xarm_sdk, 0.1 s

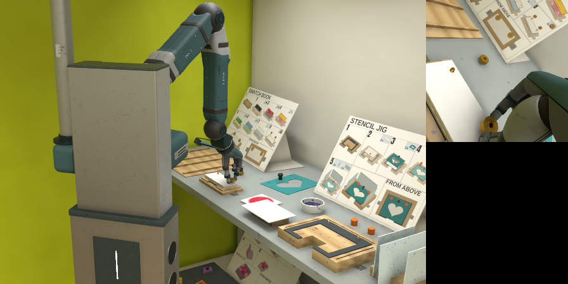R 447 -159 40, 0 0 -100, 91 -41 0, 12, tips 15 27 125, 15 64 125, 6 45 69. Base. Camera -1297 -591 683, 92 27 -27, 28 -96 0
arm.set_servo_cartesian([447.1, -159.3, 40.4, 180.0, 0.1, 65.7])
arm.set_gripper_position(106)
arm.move_thumb(14.5, 27.5, 124.6)
arm.move_index(15.1, 64.0, 125.4)
arm.move_middle(6.5, 44.9, 69.0)
base.move(0.0, 0.0, 0.0)

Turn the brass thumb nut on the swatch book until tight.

arm.set_servo_cartesian([447.0, -160.0, 40.4, 180.0, 0.1, 65.6])
arm.set_gripper_position(135)
arm.move_thumb(11.5, 25.5, 124.6)
arm.move_index(19.1, 67.0, 125.4)
arm.move_middle(6.5, 44.8, 68.3)
